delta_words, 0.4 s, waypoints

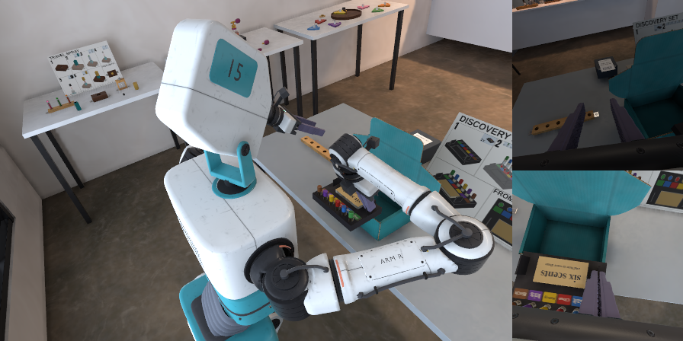R 231 705 683, 32 93 18, 49 0 -87, 2. L 127 627 1003, 77 56 31, 37 0 -93, 50. Base. Camera 875, -8 61 78, 99 14 0

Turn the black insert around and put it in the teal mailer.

R right 104 down 27 away 90 tipaway 0 close 2 L right 0 B500500500
